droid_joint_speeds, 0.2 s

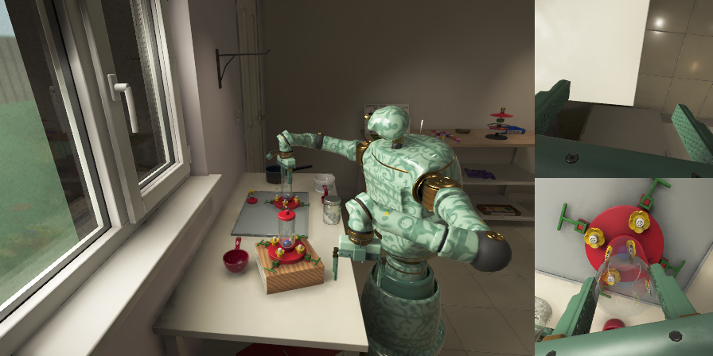R joints 100 70 -72 110 141 -131 -105, 472 -364 951, -1 0 -100, 23 -97 -1, 56. L joints 100 73 -76 117 132 -127 152, 460 380 934, 6 11 -99, -90 44 0, 110. Torso joints 213. Base. Camera 826 1015 1525, -17 -91 -37, -98 20 -4

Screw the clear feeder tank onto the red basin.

[0.09, 0.02, -0.15, -0.01, -0.08, 0.14, 0.88, 0.56, 0.00, -0.01, 0.00, -0.01, 0.00, 0.00, 0.00, 0.00, 0.000, 0.000, 0.000, 0.00]
